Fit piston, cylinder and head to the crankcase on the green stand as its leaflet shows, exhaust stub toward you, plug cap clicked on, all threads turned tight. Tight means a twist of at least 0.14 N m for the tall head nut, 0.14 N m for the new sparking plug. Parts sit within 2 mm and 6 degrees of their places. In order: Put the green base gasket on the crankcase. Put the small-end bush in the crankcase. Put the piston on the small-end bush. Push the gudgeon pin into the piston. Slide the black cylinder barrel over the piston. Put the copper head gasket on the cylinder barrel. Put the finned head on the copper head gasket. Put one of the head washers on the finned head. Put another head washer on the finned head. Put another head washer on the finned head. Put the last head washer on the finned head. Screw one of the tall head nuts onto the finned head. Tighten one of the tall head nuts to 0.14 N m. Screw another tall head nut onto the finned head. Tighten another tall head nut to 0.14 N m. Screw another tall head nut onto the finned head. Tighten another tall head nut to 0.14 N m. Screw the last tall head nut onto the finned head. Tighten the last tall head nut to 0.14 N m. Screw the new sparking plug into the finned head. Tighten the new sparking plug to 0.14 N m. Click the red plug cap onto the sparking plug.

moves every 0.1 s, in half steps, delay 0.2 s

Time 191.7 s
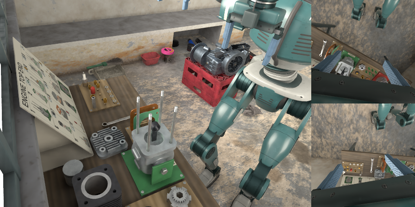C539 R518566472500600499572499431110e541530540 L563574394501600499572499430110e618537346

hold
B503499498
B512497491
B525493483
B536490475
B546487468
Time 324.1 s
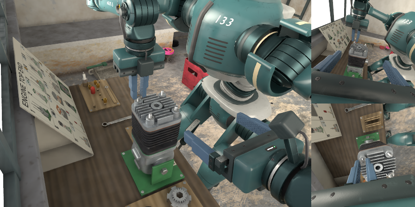C539 R494595369500600500589500545015e461552436 L530576326455526586589500546109e623577306

hold
hold
hold
R500500500500500500510
R500500500500500500506
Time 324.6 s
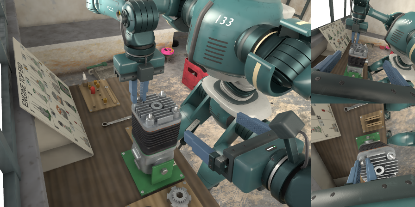C539 R494598369500600500589500545015e461554436 L530576326455526586589500546109e623577306

hold
hold
R500490503
R496472507
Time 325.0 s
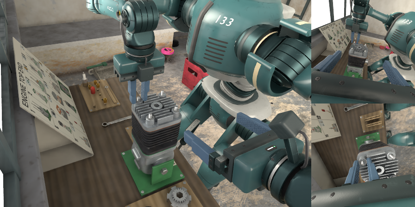C539 R494598369500600500589500545021e461554436 L530576326455526586589500546109e623577306

R487472527
R473490558
R464512581500500500504
R462530589
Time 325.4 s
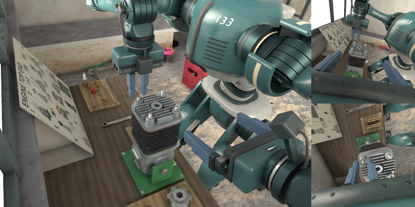C539 R493593372500600500589500545021e460552439 L530576326455526586589500546109e623577306

R462540586
R460546588e479528598
R463548588e486526602
R463550588e494530602
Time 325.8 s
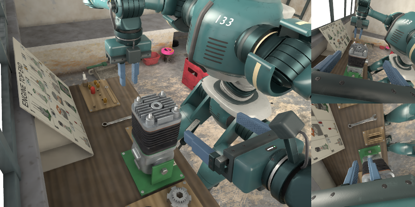C539 R485599390500600499589500545025e453558458 L530576326455526586589500546109e623577306

R463552585e503528599
R463552582
R463552585
R463552585501500499500
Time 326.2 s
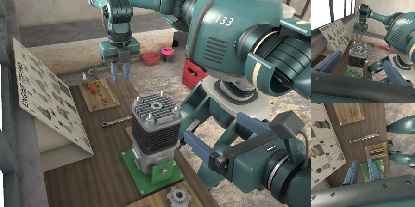C539 R476610409500600499589500545025e452564481 L530576326455526586589500546109e623577306

R464552581
R466554582
R466556582
R464556581
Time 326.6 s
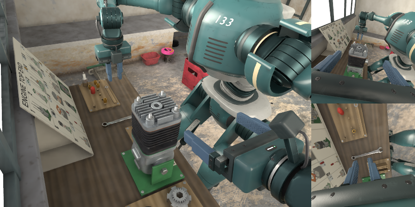C539 R468622428501600499589500545025e458570503 L530576326455526586589500546109e623577306

R464558581
R464558581
R467558578
R469558573
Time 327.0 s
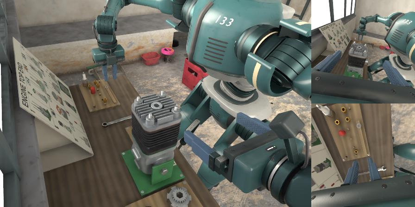C539 R460634446500600499589500545025e469572521 L530576326455526586589500546109e623577306

R473552564501498499500
R482542544
R490528524501500501500
R496512510
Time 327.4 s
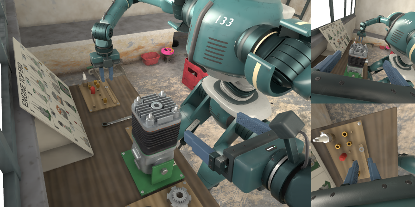C539 R454647462501600500589500546025e478572531 L530576326455526586589500546109e623577306

hold
R500500500
hold
R500510500500500500497
R499526499
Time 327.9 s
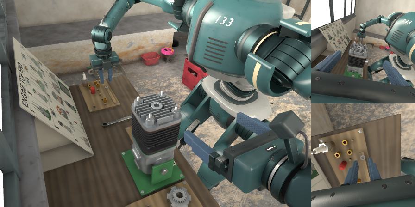C539 R452651466500600500589500546025e480572531 L530576326455526586589500546109e623577306

R499534499
R499534499
R500526500
Re496498496
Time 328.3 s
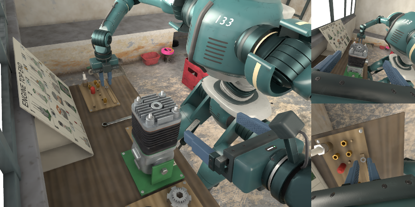C539 R452656465500600500589500546022e478573530 L530576326455526586589500546109e623577306

hold
hold
hold
R500500500500500500489
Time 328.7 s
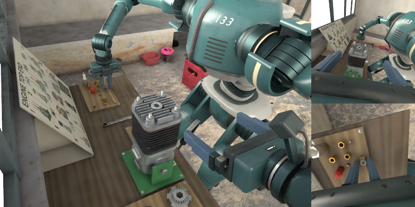C539 R452659465500600500589500546022e478574529 L530576326455526586589500546109e623576306

hold
hold
hold
hold
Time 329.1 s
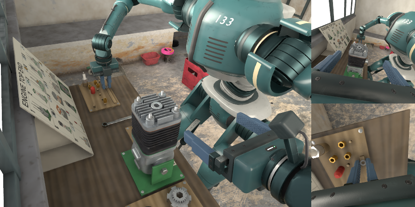C539 R452659465500600500589500546016e478574529 L530576326455526586589500546109e623577306

hold
R504482493
R511460483
R524446465
R535440445
R544436434
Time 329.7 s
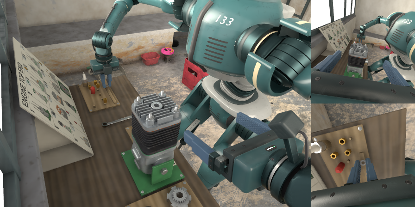C539 R453655464500600500589500546015e478573530 L530576326455526586589500546109e623576306

R545436429
R545438429e455494449
R547440428
R548440427500500500500
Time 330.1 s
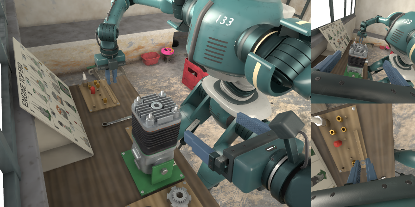C539 R462641450500600500589500546015e471573523 L530576326455526586589500546109e623576306

R547442428
R548442427497500500500
R548440427
R548442427
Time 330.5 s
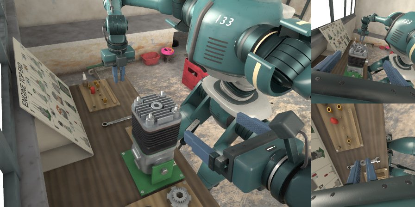C539 R473627434500600501589500546015e460572508 L530576326455526586589500546109e623577306

R550444425e473466391
R550444425
R550444425
R550444422
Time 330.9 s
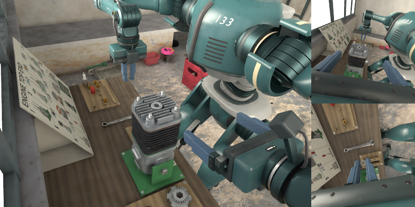C539 R484614417500600500589500546015e452567485 L529576326455526586589500546109e623577306

R548448424
R551448424
R551450424
R551456424
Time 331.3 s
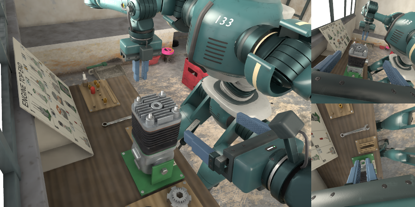C539 R495602400500600500589500546015e452559461 L530576326455526586589500546109e623577306

R548464427
R540480441
R530498456
R516504476
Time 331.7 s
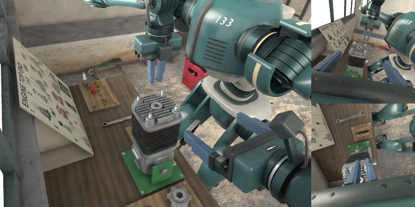C539 R506592383500600501589499546015e459551441 L530576326455526586589500546109e623577306

hold
hold
hold
R500514500
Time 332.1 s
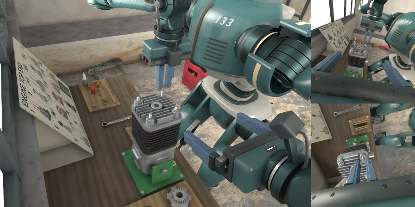C539 R510591377500600500589499546015e462551434 L530576326455526586589500546109e623577306

R500526500501500499500
R501528501
R501524501
R500514500
